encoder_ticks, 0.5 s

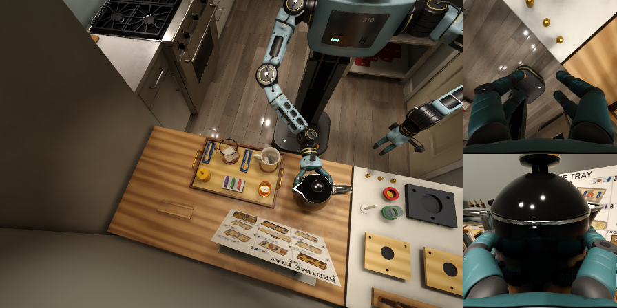R joints 59 17 -88 66 -36 -38 -154, 714 -20 182, 96 26 -13, 24 -96 -12, 112, tips 18 -67 129, 19 69 128, -19 73 126, -19 -74 126. L joints 94 64 -111 112 -96 68 3, 446 257 141, 6 -6 -100, 69 -72 8, 47, tips 19 32 130, 19 -31 131, -19 -31 131, -19 31 131. Torso joints 766. Base. Camera 969 -211 1035, -36 -18 -92, -25 96 -9
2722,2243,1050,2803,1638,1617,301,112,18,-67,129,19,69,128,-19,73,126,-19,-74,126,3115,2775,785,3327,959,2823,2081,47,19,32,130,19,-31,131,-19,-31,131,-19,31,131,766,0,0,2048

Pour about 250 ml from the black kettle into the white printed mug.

2643,2263,1136,2951,1686,1348,364,104,18,-39,134,19,21,134,-19,24,134,-19,-24,134,3115,2777,785,3331,957,2822,2083,47,19,31,130,19,-32,131,-19,-31,131,-19,31,131,767,0,0,2048
